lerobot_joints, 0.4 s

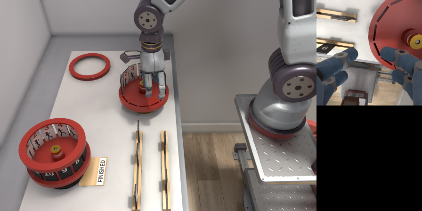R joints 10 12 127 2 42 70, 676 -61 189, -1 2 -100, 16 -99 -3, 30, tips 18 -23 147, 18 23 146, -18 41 147, -18 -41 146. Torso joints 411. Base. Camera 677 619 807, -2 -70 -72, -100 3 0
{"j1.pos": 9.6, "j2.pos": 11.8, "j3.pos": 127.2, "j4.pos": 1.9, "j5.pos": 41.8, "j6.pos": 70.0, "grip.pos": 23, "thumb_x.pos": 18.2, "thumb_y.pos": -22.6, "thumb_z.pos": 146.6, "index_x.pos": 18.4, "index_y.pos": 23.0, "index_z.pos": 146.2, "middle_x.pos": -18.4, "middle_y.pos": 41.2, "middle_z.pos": 146.6, "ring_x.pos": -18.4, "ring_y.pos": -40.8, "ring_z.pos": 146.4, "t1.pos": 411.0, "forward.pos": 0.0, "left.pos": 0.0, "turn_left.pos": 0.0}

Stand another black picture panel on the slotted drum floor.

{"j1.pos": 4.2, "j2.pos": 14.6, "j3.pos": 124.9, "j4.pos": 0.7, "j5.pos": 41.2, "j6.pos": 27.1, "grip.pos": 23, "thumb_x.pos": 18.2, "thumb_y.pos": -22.5, "thumb_z.pos": 146.7, "index_x.pos": 18.4, "index_y.pos": 23.1, "index_z.pos": 146.1, "middle_x.pos": -18.4, "middle_y.pos": 41.2, "middle_z.pos": 146.6, "ring_x.pos": -18.4, "ring_y.pos": -41.3, "ring_z.pos": 146.6, "t1.pos": 411.0, "forward.pos": 0.0, "left.pos": 0.1, "turn_left.pos": 0.0}
